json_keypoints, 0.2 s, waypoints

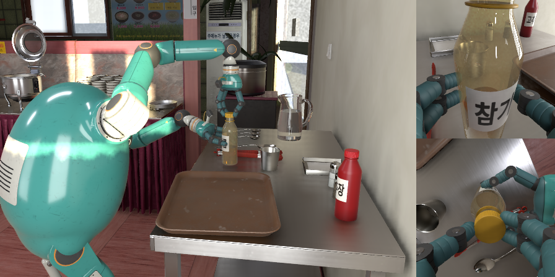R 516 -211 202, 2 0 -100, -16 99 -1, 26, tips 0 -18 145, 12 24 146, -12 24 146. L 515 -204 89, 20 -94 -27, -98 -20 -2, 52, tips 0 35 145, 12 -33 146, -12 -34 146. Camera -521 -1188 480, 66 70 -26, 73 -69 0
{"right": {"points": [514.4, -210.9, 322.0, 519.8, -233.9, 202.2, 512.6, -188.8, 201.9], "thumb": [0.0, -18.5, 145.0], "index": [11.5, 24.2, 146.5], "middle": [-11.5, 24.3, 146.4]}, "left": {"points": [491.7, -90.6, 121.8, 480.2, -210.7, 88.3, 550.3, -196.4, 89.4], "thumb": [0.0, 35.2, 145.0], "index": [11.5, -33.3, 146.2], "middle": [-11.5, -33.6, 146.2]}}

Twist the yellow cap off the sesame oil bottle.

{"right": {"points": [514.4, -211.0, 328.1, 518.6, -226.5, 208.1, 513.8, -196.2, 208.0], "thumb": [0.0, 2.7, 135.8], "index": [11.5, 6.4, 140.5], "middle": [-11.5, 7.4, 141.3]}, "left": {"points": [493.2, -89.7, 122.1, 487.6, -208.2, 88.3, 543.8, -197.3, 89.0], "thumb": [0.0, 8.2, 137.0], "index": [11.5, -9.9, 140.2], "middle": [-11.5, -10.3, 140.2]}}
